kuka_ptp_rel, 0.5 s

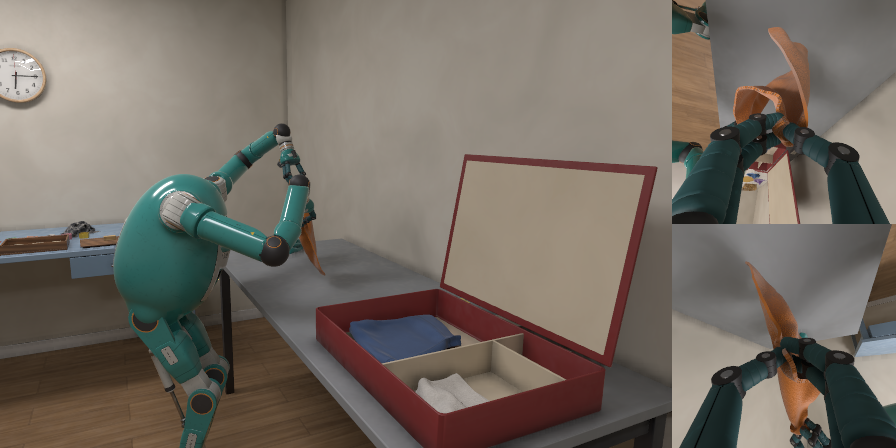R joints 78 38 -30 114 86 -80 -97, 433 58 269, 4 73 -68, -100 5 -1, 0, tips 0 -4 142, 12 4 144, -12 8 145. L joints 110 101 -52 116 -57 86 89, 408 257 394, 28 -35 -89, 78 62 0, 0, tips 0 7 143, 12 -7 144, -12 -7 145. Torso joints 437. Base. Camera 460 -1800 608, 5 98 -18, 100 -5 0

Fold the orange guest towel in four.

R: PTP_REL {A1 5.96, A2 1.24, A3 3.13, A4 -12.86, A5 13.36, A6 -9.86, A7 -17.10}
L: PTP_REL {A1 -3.67, A2 6.43, A3 -0.64, A4 2.96, A5 4.72, A6 -1.15, A7 -12.72}
L: GRIP(0.3)
